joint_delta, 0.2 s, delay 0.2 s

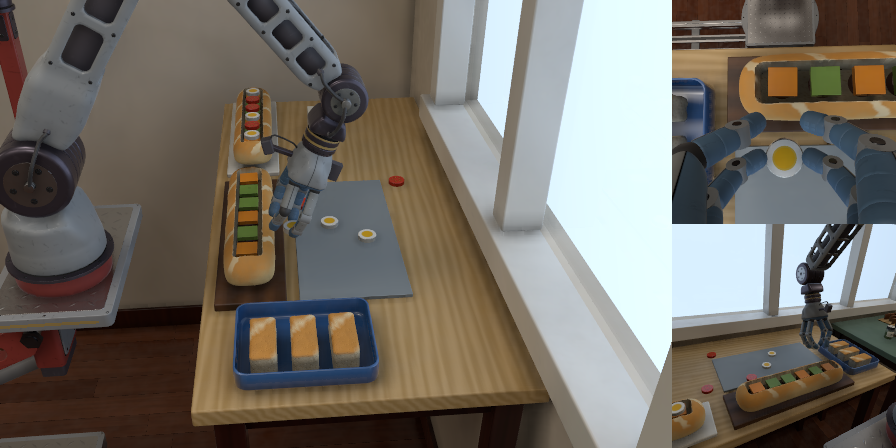R joints -2 25 116 1 62 -88, 657 20 124, -40 0 -92, 0 100 0, 28, tips 18 -22 146, 18 22 145, -18 24 146, -18 -24 146. Torso joints 427. Base. Camera 651 -1032 779, 8 84 -54, 100 -9 0

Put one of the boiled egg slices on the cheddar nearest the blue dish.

R476463572470467552499t500499500i500500500m500498500r500503499
